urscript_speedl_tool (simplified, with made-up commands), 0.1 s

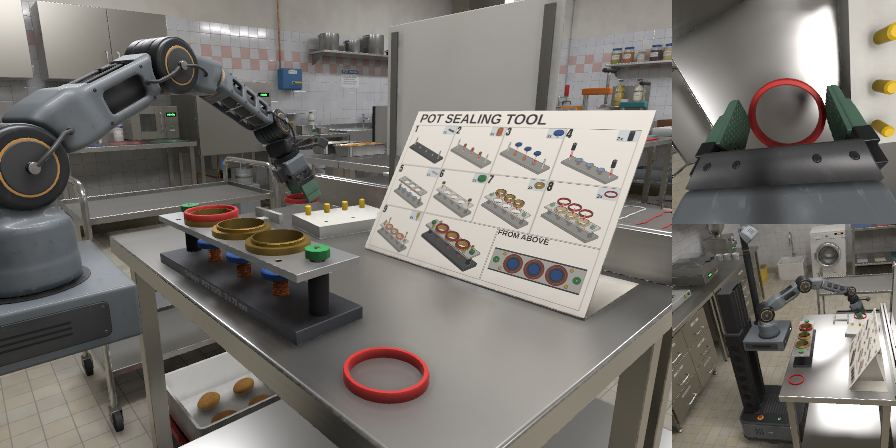R -83 209 1175, 40 90 20, 46 -1 -89, 87. Base. Camera 273, 0 24 97, 100 1 0

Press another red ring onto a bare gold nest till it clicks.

speedl(in_tool([-0.053, 0.202, -0.107, -0.06, -0.02, 0.13]), a=5)
rq_move(43)
set_base([0.000, 0.000, 0.00])
